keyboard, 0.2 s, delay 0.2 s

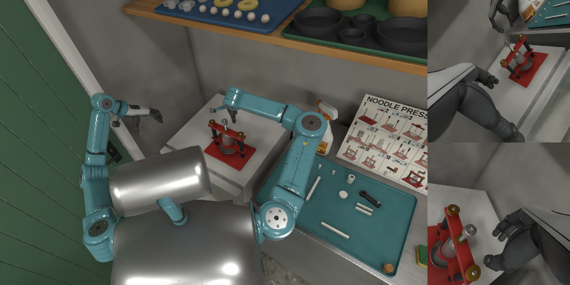R -25 762 788, 0 100 1, 5 -1 100, 38, tips 15 20 124, 24 73 126, 7 74 125. L -397 715 732, 1 100 0, -84 0 -54, 96, tips 15 12 123, 21 -106 124, 4 -106 125. Base. Camera 986, -12 76 64, 99 15 0

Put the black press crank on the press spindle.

R> d43 f7 s23 e4 x1
